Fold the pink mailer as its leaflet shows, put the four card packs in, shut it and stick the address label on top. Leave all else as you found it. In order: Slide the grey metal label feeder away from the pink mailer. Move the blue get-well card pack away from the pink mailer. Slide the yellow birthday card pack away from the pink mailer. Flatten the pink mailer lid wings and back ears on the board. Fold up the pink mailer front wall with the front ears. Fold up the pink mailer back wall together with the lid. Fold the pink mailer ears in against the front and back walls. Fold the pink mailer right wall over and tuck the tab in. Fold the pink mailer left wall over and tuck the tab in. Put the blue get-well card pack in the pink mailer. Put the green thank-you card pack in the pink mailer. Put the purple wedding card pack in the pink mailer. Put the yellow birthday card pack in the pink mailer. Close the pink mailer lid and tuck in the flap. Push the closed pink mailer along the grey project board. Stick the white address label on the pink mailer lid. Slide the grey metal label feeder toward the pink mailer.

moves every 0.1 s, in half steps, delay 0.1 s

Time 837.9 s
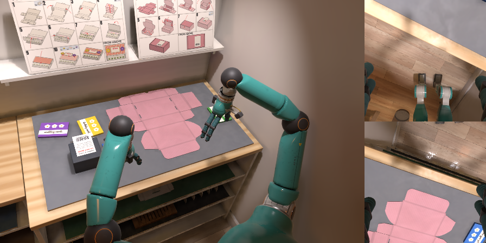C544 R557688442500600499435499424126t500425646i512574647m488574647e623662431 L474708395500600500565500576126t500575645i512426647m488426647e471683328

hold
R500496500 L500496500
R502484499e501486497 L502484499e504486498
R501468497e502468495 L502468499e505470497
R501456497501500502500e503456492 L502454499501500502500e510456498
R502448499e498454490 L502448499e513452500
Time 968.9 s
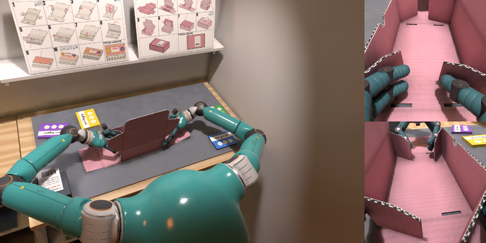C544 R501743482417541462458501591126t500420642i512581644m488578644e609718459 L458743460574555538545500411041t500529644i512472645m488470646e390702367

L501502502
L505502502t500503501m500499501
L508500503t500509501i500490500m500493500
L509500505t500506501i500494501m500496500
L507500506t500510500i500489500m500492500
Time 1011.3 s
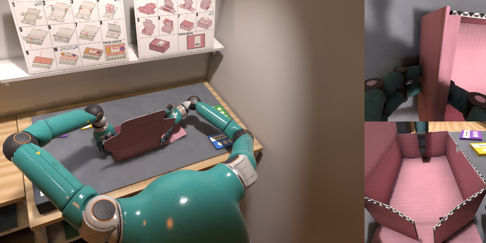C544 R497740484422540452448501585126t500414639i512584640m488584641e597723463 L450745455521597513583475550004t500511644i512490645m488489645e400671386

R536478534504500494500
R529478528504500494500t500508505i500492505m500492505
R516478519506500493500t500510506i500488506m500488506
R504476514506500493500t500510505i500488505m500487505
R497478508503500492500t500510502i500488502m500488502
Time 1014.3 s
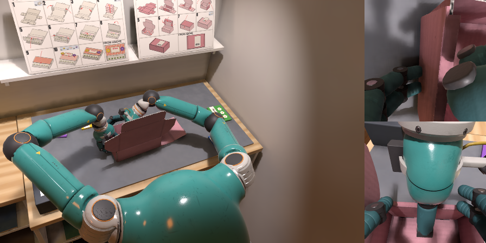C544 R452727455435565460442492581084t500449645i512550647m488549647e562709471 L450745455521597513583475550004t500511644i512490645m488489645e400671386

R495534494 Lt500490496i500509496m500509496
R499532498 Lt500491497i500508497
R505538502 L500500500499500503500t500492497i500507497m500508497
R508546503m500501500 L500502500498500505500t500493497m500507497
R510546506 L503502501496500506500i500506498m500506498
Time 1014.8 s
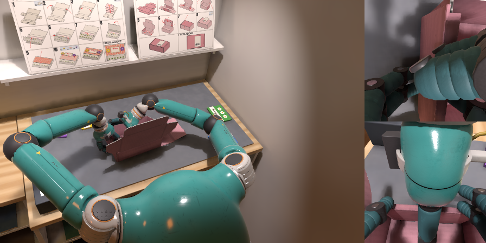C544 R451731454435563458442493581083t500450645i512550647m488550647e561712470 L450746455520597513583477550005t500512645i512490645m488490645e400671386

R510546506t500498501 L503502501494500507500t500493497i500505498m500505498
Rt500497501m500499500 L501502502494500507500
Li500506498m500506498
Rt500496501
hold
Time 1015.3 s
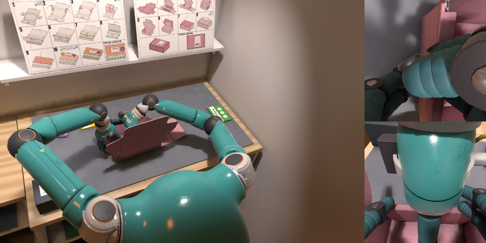C544 R451731454434562458442494581083t500451646i512550647m488551646e561713470 L450746455515598510584482551005t500512645i512490645m488489645e402670388

hold
R510544506500498509500t500495500m500499500 L500498500503500492500t500497499i500503499m500503499
R511544506492498521500 L502494499508500485500t500501500i500501500m500501500
R511544506490498527500t500495500 L502490499509500482500t500501500i500499500m500499500
R498500501506500490500m500499501 L499502503496500506500t500503500i500497500m500497500
Rt500495500 L498508505
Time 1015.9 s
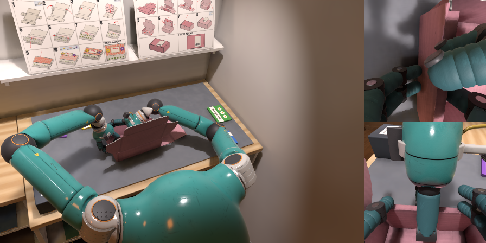C544 R452731454426548452443493582083t500450646i512550647m488551646e566721468 L450745455523596514582473550009t500514645i512488646m488488646e399672384

Rt500495500m500498501
Rt500501500m500499500
Rt500502500 Lt500499499
R504508503t500503500 L500498500502500495500
R508514507504500503500 L501490497509500482500t500498499
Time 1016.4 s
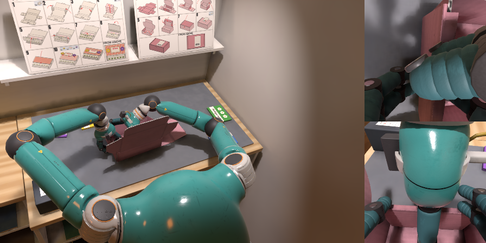C544 R451731454431557456442493581086t500447646i512550647m488550647e563715470 L450746455518598511584479551014t500517645i512486646m488486646e401671387

R511516508505500502500 L498474496513500476500t500496499i500502500m500501500
L496456495513500476500
Rt500502500 L496438500511500481500t500495499
Rt500502499 L497424504507500488500
R507516510506498499500 L503432507e503472492
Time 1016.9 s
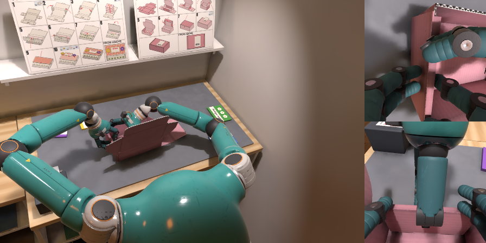C544 R452731454430557456443492582085t500448646i512550647m488550647e564716470 L450734455535591521578459547012t500516645i512488646m488487646e395672378

R506516508 L517468512497500504500t500499500i500499500
Rm500498500 L522502514494500510500t500503501i500498501m500499501
L514518511494500510500t500504501i500497501m500498501
Rt500501501 L504524505494500507500
L499524503
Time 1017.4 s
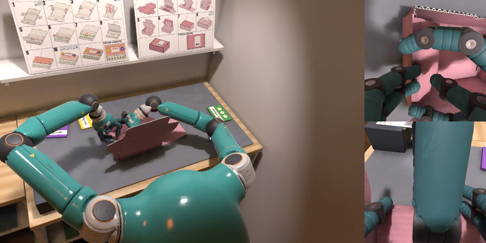C544 R452731455430557457443492582084t500449645i512550647m488550646e565716470 L453729457531593519580464549011t500515645i512487646m488486646e398667381

L501526502i500496501m500497501
Rt500501501 L502524504i500494502m500495502
Li500492503m500493503
Li500491504m500492504
Li500490505m500491505
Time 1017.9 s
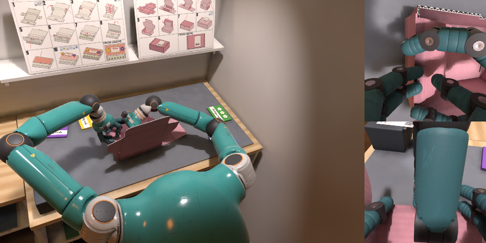C544 R452731455430557456442492581084t500449646i512550647m488550646e565716470 L453730457530594518580465549010t500516645i512490643m488489643e399668382

Li500489505m500490505
Li500488505m500489505
Li500487505m500488505
Li500486506m500488506
L501522502t500503501i500482506m500484506
Rt500499500 L499510503t500503500i500481505m500483505
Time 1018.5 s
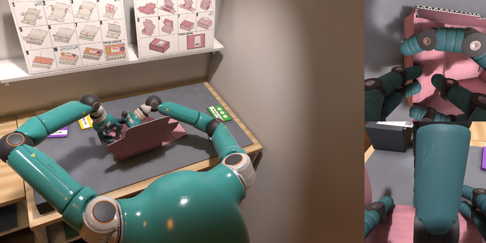C544 R452731455430557456442492581083t500450646i512550647m488550646e565716470 L453730457530594518580465549012t500516645i512488645m488487645e399667382

L498500501t500504500i500479505m500481505
L495496498t500509500i500474503m500475503
L494492496503500496500t500503500i500497499m500495500
L494494496505500496500t500510500i500500497m500498497
L496502497504500494500t500510500i500502497m500501497
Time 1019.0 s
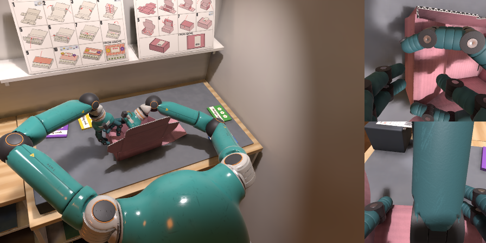C544 R452731455430557456442492581084t500448645i512550647m488549646e564716470 L453728456530594518580465549042t500524646i512464650m488465650e398667381

Rt500501501 L500512500504500494500
Rt500501501 L504524503504500494500i500498499
Rt500501500 L504530505504500494500
L504530505503500492500t500498500i500503500m500503500
L504532503504500494500t500495499m500504499
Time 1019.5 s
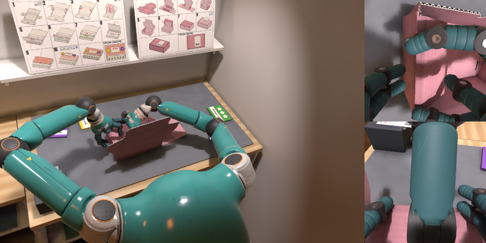C544 R452731455430557456442492581084t500449646i512550647m488549646e564716470 L453732456535591522578458547049t500534646i512467647m488467647e396670379

R504514505m500500501 L502532504t500497500m500503500
R508504507 L501530502496500506500t500495500i500505500m500505500
R512492512 L498528501490500516500t500492500i500509500m500508500e515490528
R515480513504500498500 L497528499487500519500t500499500i500501500m500501500
R513472509504500498500 L496526497487500519500t500496499i500502499m500502499
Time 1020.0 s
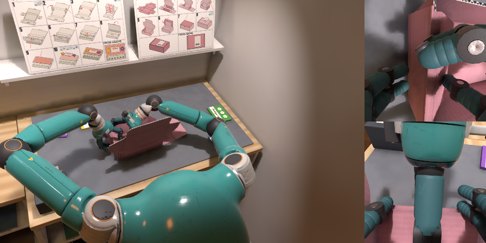C544 R453730456431558457442492581084t500449645i512550647m488550647e565715470 L453740457533592520579461548039t500529646i512473647m488473647e397673381

R506480504m500500499 L494522496490500516500t500497498i500500499
L495512498494500511500t500491498i500506499m500506499
L494510496496500506500t500491498i500506499m500506499
Rm500501500 L493508494t500492499i500506499m500506499
L493506494499500503500t500492498i500506499m500505499
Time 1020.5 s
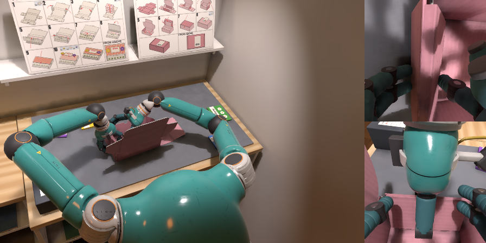C544 R455726457431559458442491581083t500449645i512550647m488549647e566712471 L452744456522597513583475550029t500524644i512477646m488477646e401671386

L493506494t500491498i500506499m500506499
L494506496t500490498i500507499m500506499
L493506494t500489497m500506499
L494506496t500488496i500507498m500506498
Lt500487496i500508498m500508498
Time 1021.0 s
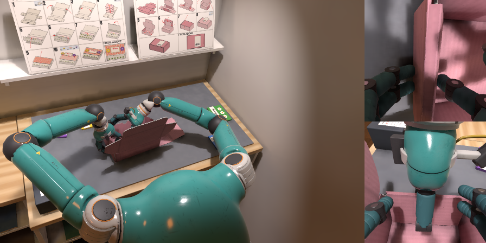C544 R455726457431559458442491581084t500449645i512550647m488550647e566712471 L450745455521597513583476550024t500522644i512480646m488480645e400671385

Lt500486495
Li500508498
hold
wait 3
R499502498
hold
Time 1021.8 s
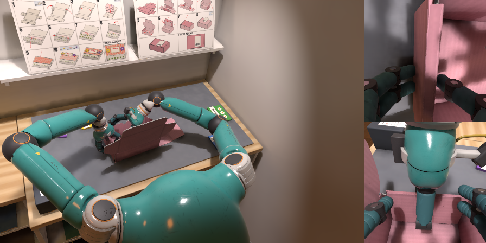C544 R455726457431559458442491581084t500449645i512550647m488550647e566712471 L450745455520597513583476550023t500521644i512481645m488481645e400671385

hold
hold
R504502505 L500502500t500493498i500504499m500504499
R508504507 L500498500t500501500i500501500m500501500
R507502506 L501502502497500504500t500502500i500499500m500499500
L501506502496500506500t500500499
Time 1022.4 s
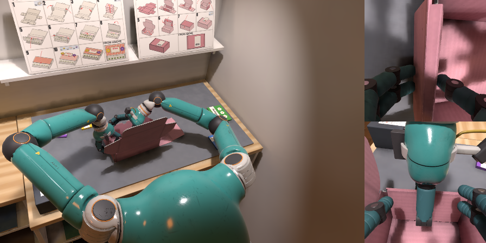C544 R456727458431559458442491581084t500449645i512550647m488550647e567713471 L450745455520597512583476551025t500523645i512480646m488480645e400671385

L503508501495500509500t500499500i500499500m500499500
L503510501494500510500t500499500
L500508500494500507500
L500504500
Lt500497500
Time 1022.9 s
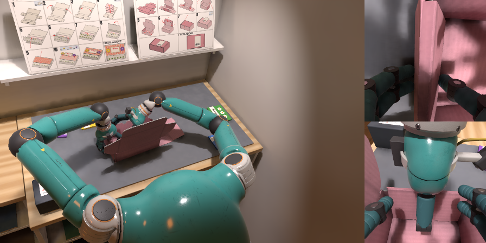C544 R457727458431559458442491581084t500449645i512550647m488550647e568713471 L450746455514599508584484551029t500525645i512479646m488479646e403671389

Lt500501501i500498501m500502501
Lt500491498i500506499m500506499
Lt500479492i500515495m500514495
Lt500470485i500522491m500521491
L500500500502500499500t500473487i500520492
L500500500506500493500t500474487i500520492m500520492
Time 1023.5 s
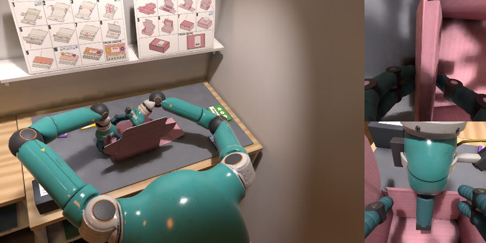C544 R456727458431559458442491581084t500449645i512550647m488550647e568713471 L450746455513599508584485551020t500520644i512482645m488482645e403671389

L497500499508500485500t500475489i500520493m500520493
L497500499509500482500
L497500499511500481500
L499500498513500481500
L496502497511500481500
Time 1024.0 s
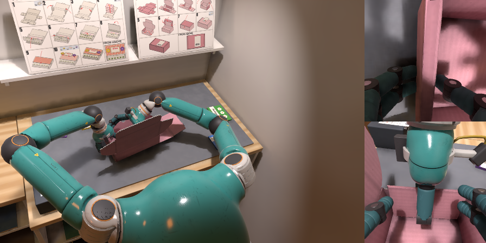C544 R456727458431559458442491581084t500449645i512550647m488550647e567713471 L450746455525596515582471550018t500519644i512484645m488484645e398673383

L499500498505500491500
L501500502497500504500
L504498503492500515500e519478526
L504498503489500519500
L503498501493500512500
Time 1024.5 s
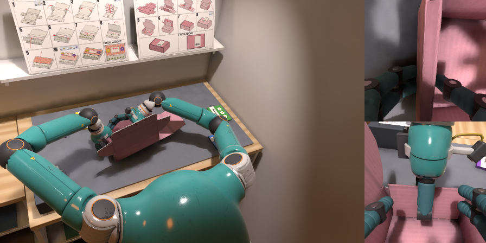C544 R456727458431559458442491581084t500449645i512550647m488550647e568713471 L450746454527595516581468549018t500519644i512484645m488484645e397673382

L500500500496500506500
R499500498
hold
hold
hold
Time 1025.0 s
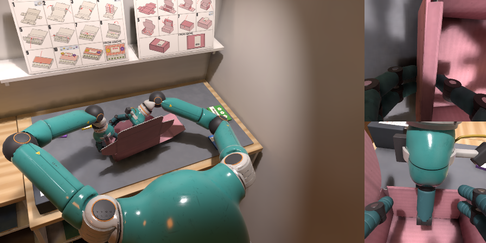C544 R456727458431559458442491581084t500449645i512550647m488550647e568713471 L450746455521597513583476550018t500519644i512484645m488484645e400671385

R512500507 L503500501496500506500t500477489i500516494m500517493
R522500514 L503500501493500512500t500478490i500515495m500516494
R519500511 L504500503490500516500t500480491i500514495m500515494
L504500503490500516500t500481491m500514494
L501500502491500513500t500481492i500513495m500514495
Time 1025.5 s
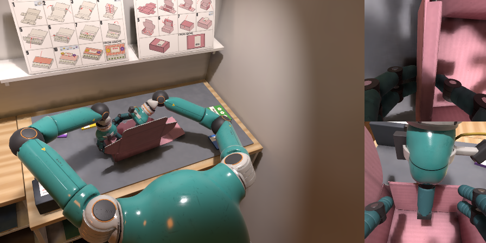C544 R460727459431559458442491581084t500449645i512550647m488550647e570713471 L451746455512599507585487551018t500519644i512483645m488484645e403670389

L500500500494500511500t500482492m500513495
L500500500497500508500
hold
L500500500t500483493i500513495
hold
Lt500484493
hold
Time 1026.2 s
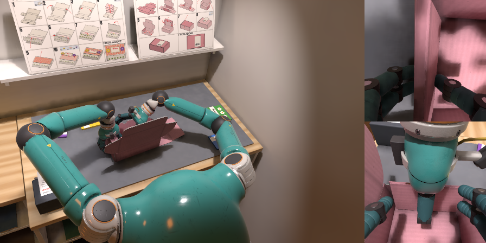C544 R459727459431559458442491581084t500449645i512550647m488550647e570713471 L451746455505600503585495552018t500519644i512483646m488483645e407669393

L500500500499500498500
L499500498504500494500t500486495i500511496m500512495
L499500498507498488500t500487496m500511496
L498500496508498485500t500488496i500510497
R497502499t500504500i500496500m500496500 L499500498510500484500i500509497m500510496
R484502490t500505500m500495500 L499500498510500484500i500508497
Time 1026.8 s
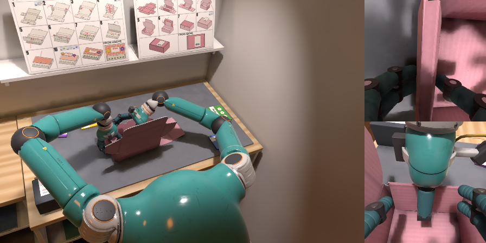C544 R459727459431559458442491581084t500449645i512550647m488550647e570713471 L451746454512599507584486552019t500520645i512483646m488483645e403670390

R469502481501498502500i500496500 L497500499508500485500t500487495m500509497
R462504476503498501500i500496500m500496500 L497500499506500489500i500507498
R463506478 Lt500487495m500508497
R476512487t500499500i500499500
R491518495500498500500t500505500i500495500m500494500
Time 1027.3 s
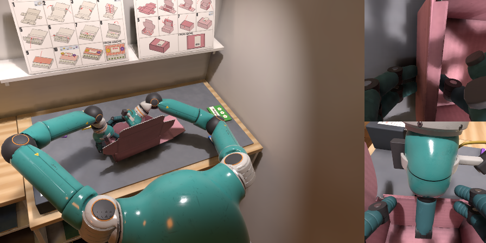C544 R452728455431559458442490580074t500454645i512545647m488545647e564713470 L450746454522597513582474551020t500520645i512483645m488484645e399673385

R500520500t500499500i500499500m500499500 L497500499
R503516501t500506500i500494500m500495500
Rt500499500i500502500m500501500 L496500497t500486495i500509498m500510498
Ri500502500
L497500499
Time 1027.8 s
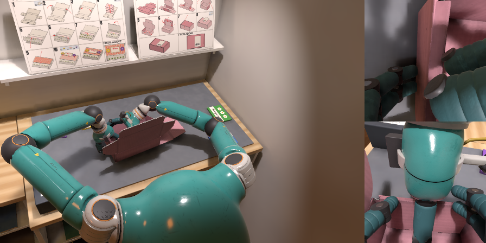C544 R451730454431558458441488580068t500457646i512541647m488543646e563715470 L450746454522597513582474551020t500520645i512484645m488484645e399673384

hold
hold
R523486516t500496500i500504500m500505501
R542464529496504495500t500488500i500513500m500515500
R545460534496504495500t500486500i500514500m500515500 Lt500484494i500506498m500508497
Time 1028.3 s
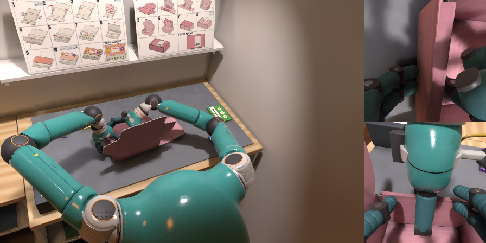C544 R454728456431559458441489580076t500453646i512545647m488546647e564714470 L450746454522597513582474551019t500521645i512485646m488485646e399673384

R540478534495504494500m500510500 L501500502501500502500t500488496i500505499m500506498
R537488536495506494500t500495500m500503500 L501500502498500505500t500496499i500502500m500502500
R537492536495506494500 L504498503496500506500t500501500i500499500m500499500
R540494539495504494500 L504494505t500502500i500498500m500498500
R543494539496504495500t500497500i500502500m500502500 L503490505501500497500t500503500i500497500m500497500
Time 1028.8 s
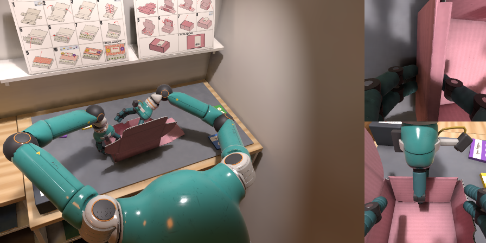C544 R465723466432561458445496583100t500441646i512558647m488558647e573710472 L450746454519598512583478551023t500523646i512483646m488483646e400672386

R552494544494504496500t500489500i500511500m500510500 L500484504506500490500t500503499i500497499m500497499
R559496550495504498500t500485500i500517499m500517499 L497482504508500485500t500504499i500493500m500494500
R559500550i500514499m500514499 L498488501506500490500t500503499i500493500m500493500
R557502546498500501500i500508499m500508499 L500494500503500496500i500493500m500493500
R557504546496500502500t500496499
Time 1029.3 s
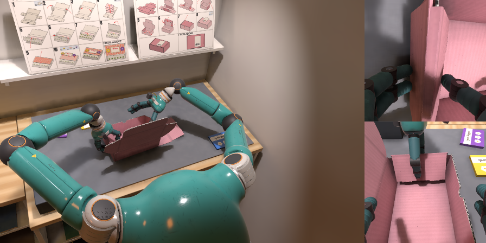C544 R479722478432560458447499585126t500426646i512574646m488574646e582708471 L450742455526595516581469550037t500529645i512475646m488475646e398672383

R554502545497500504500 Lt500497500i500502500m500502500
R554504543 L498502501t500491498i500508499m500508499
R553504542499500503500 Lt500486497i500513498m500512498
R551508538497500504500 Lt500485495i500513497m500512497
R546512532497500504500t500497498i500503498m500503498 Lt500489497i500510498m500509498
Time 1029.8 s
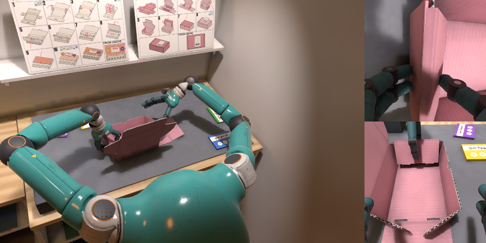C544 R494723490430557457447500585126t500423645i512576646m488575646e590709470 L450742455526595516581469550030t500525645i512477646m488477646e398672382

R536518521497500504500t500489492i500512492m500512492 Lt500493498i500506499m500506499
R525522510497500504500t500480486i500520487m500520487 Lt500496500i500504500m500504500
R517524503497500504500t500481486i500521487m500521487 Lt500498500i500502500m500502500
R512524497497500504500t500487490e514508493 Lt500498500i500502500m500501500
R508524494497500504500i500507495 Lt500499500i500501500
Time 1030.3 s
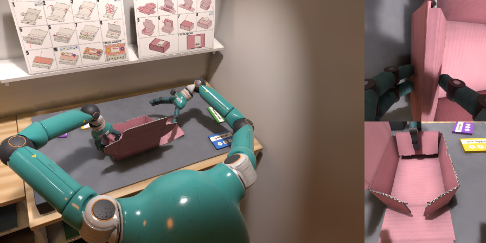C544 R502728494428553456447500585126t500405632i512595634m488595634e595711468 L450742455526595516581469550030t500525645i512478647m488478646e398672383

R506524495497500504500 Lm500501500
R506524495t500499499 Lt500499500i500501500
R506524495499500503500 Lm500501500
R506524493498500505500 Lt500500499
R506524493 Li500500499m500501500
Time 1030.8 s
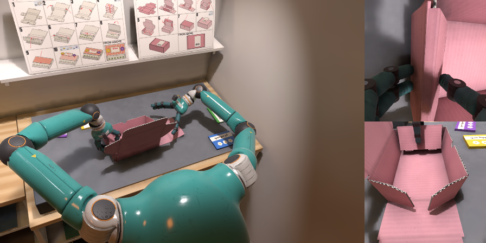C544 R504734492426550455447500585126t500401628i512599631m488599631e598714466 L450742455526595516581469550031t500526646i512477647m488477647e398672382

R508524494497500504500
R506522495497500504500 Lt500499500m500500499
R503516496
hold
R500500500
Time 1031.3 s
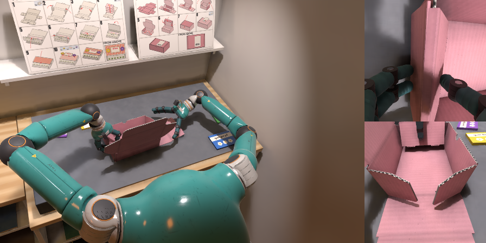C544 R505739491425547454448500585126t500401628i512599631m488599631e600718464 L450742455526595516581469550033t500527645i512477646m488477646e398672382

hold
R497502499t500497497i500504497m500504497 Lm500500501
R483514488 Lt500499500
R464528475499502503500i500503498
R454532468m500501499
R452526469497502504500
R453514471
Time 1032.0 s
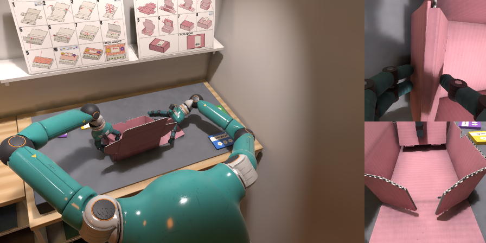C544 R499744486424546454448500586126t500398626i512602629m488602629e598722463 L450742455526595516581469550033t500527645i512477646m488476647e398672382

R459508473499500503500t500504504i500495503m500495503
R472500482499500503500t500512510i500487508m500487508
R484498490499500503500t500503503i500498502m500498502
R496494495497500504500t500504503i500498502m500498502
R501494497497500504500 Li500501500
